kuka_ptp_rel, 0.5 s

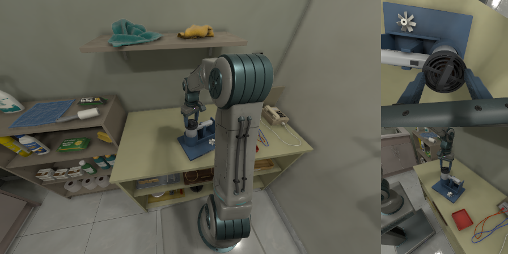R joints 10 18 11 105 -4 57 -25, 528 -14 1028, 0 0 -100, -44 90 0, 66. Torso joints 508. Camera 3 129 1522, 69 -18 -70, -25 -97 0

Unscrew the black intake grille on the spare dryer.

PTP_REL {A1 -8.63, A2 -0.21, A3 -10.48, A4 0.11, A5 3.87, A6 -0.34, A7 56.70}
